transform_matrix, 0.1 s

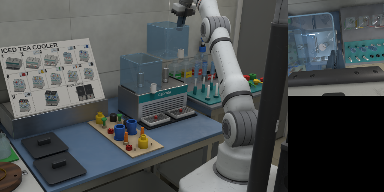R 641 -386 407, 25 -6 -97, -20 -98 1, 3. Camera -405 960 691, 64 -68 -35, -72 -69 2
matrix: 0.948 -0.196 0.249 0.641 -0.187 -0.981 -0.059 -0.386 0.256 0.010 -0.967 0.407; gripper: 0.003

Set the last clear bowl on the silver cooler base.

matrix: 0.948 -0.195 0.252 0.642 -0.188 -0.981 -0.052 -0.388 0.258 0.002 -0.966 0.386; gripper: 0.000
